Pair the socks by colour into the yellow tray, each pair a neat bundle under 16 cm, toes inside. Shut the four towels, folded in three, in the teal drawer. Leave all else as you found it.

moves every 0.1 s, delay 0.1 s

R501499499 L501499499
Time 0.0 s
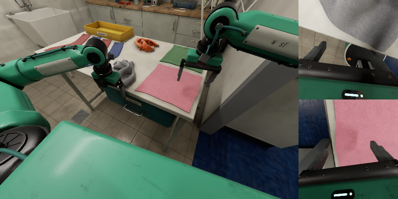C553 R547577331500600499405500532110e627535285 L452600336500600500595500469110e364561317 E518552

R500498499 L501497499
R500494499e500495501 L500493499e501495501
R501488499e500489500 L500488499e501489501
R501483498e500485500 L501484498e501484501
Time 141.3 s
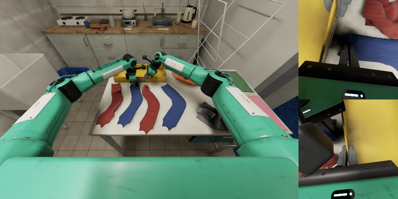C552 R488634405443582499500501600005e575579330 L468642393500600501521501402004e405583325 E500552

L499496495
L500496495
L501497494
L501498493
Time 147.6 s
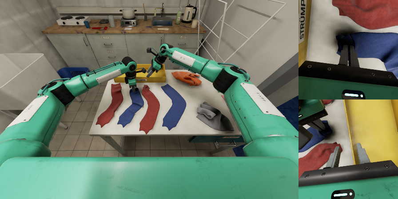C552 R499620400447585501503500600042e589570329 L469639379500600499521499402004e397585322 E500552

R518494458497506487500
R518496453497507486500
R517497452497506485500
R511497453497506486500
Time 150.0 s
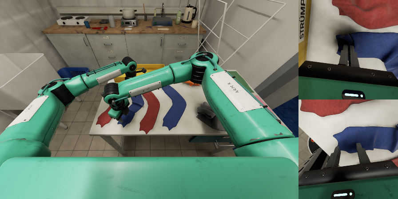C552 R463635318500600501541499591042e552559333 L469639379500600499521499402004e398585322 E500552

hold
hold
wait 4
R502500500
hold
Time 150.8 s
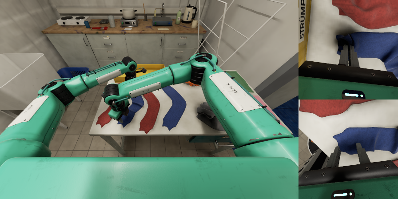C552 R462635318500600501541499591042e552560333 L469639379500600499521499402004e398585322 E500552

R501499499
hold
hold
R500505500500502500500
R500511501500504500500
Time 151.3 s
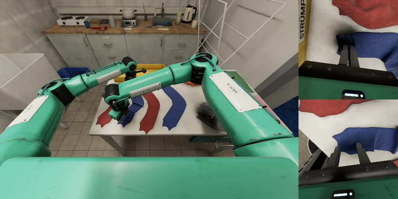C552 R462636319500600501542499591042e551560333 L469639379500600499521499402004e398585322 E500552

R500512501499504500500
R500511501499503500500
R500506500500502500500
hold
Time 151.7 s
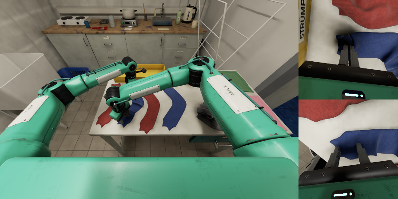C552 R462641320500600500546500589042e551563333 L469639379500600499521499402004e398585322 E500552

R501499499
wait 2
R501500499
R501502499
R501502499
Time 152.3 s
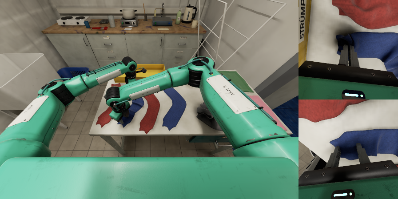C552 R462641320500600500546500589042e551564333 L469639379500600499521499402004e398585322 E500552

R501502499
R501502499
R501502499
hold
hold
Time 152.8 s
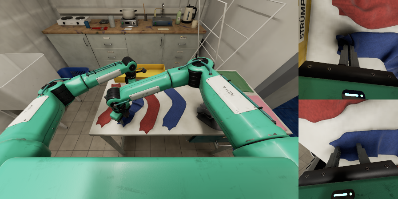C552 R462642320500600500546500589042e551564333 L469639379500600499521499402004e398585322 E500552

R501502499500500500490
R501502499500500500490
R501502499500500500490
R501502499500500500490
